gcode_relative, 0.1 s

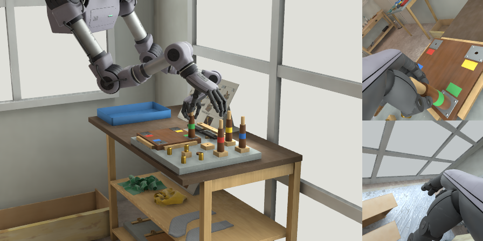R 586 -210 1235, 0 0 -100, 100 0 0, 96, tips 15 -12 123, 26 105 124, 5 106 125, -16 106 122, -40 102 103. L 277 496 1006, 0 0 -100, 91 41 0, 20, tips 15 -29 124, 22 -64 125, 5 -63 125, -12 -43 56, -28 -40 51. Base. Camera 1164 -1990 1716, -34 90 -27, 94 35 0

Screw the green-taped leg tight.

T2 G91 G1 X0.0 Y0.0 Z0.0 A0.1 B0.1 C1.5 S6.6
T2 M100 (thumb) -1.0 10.0 3.0
T2 M100 (index) 0.0 -6.0 3.0
T2 M100 (middle) 0.0 -4.0 2.0
